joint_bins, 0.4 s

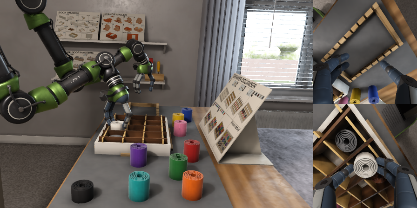R joints -41 12 105 -39 -101 -118, 473 27 83, 0 0 -100, -82 57 0, 49, tips 0 -33 145, 12 34 147, -12 33 147. L joints 24 19 105 -12 -85 -164, 557 455 136, 0 0 -100, 73 68 0, 72, tips 0 45 146, 12 -44 147, -12 -44 147. Torso joints 602. Base. Camera 607 -985 415, 1 97 -24, 100 0 4

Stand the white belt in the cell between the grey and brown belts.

128 128 128 128 128 128 119 128 121 129 128 134 128 128 134 128 128 128 128 128 128 128 147 128 128 128 128 128 128 128 128 128 128 128 128 128
